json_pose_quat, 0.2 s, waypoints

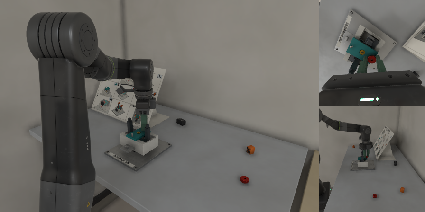R 518 52 894, 0 0 -100, 91 41 0, 24. Base. Camera -154 -327 1284, 84 39 -37, 42 -91 0
{"arm": {"position": [0.518, 0.052, 0.894], "rotation": [0.002, 0.542, 0.840, 0.000], "gripper": 0.024}, "base": [0.000, 0.000, 0.000]}

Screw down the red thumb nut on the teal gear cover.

{"arm": {"rotation": [0.000, 0.724, 0.690, 0.004], "gripper": 0.013}}
